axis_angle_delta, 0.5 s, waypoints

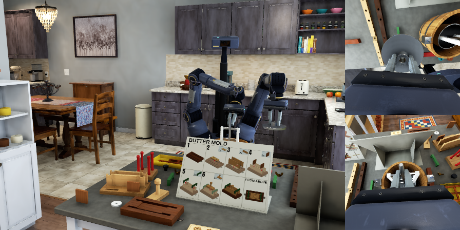R 542 108 306, 75 -12 -65, -16 -99 0, 11. L 567 333 326, 0 -1 -100, -31 -95 0, 33. Base. Camera 2261 248 669, -95 -26 -18, -26 97 0

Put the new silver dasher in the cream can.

right position: 0.0 0.0 -8.9; rotation: -0.84 0.06 0.54 0.1; gripper: 0.0
left position: 0.0 0.0 0.0; gripper: 1.8
base: 0.0 0.0 0.0
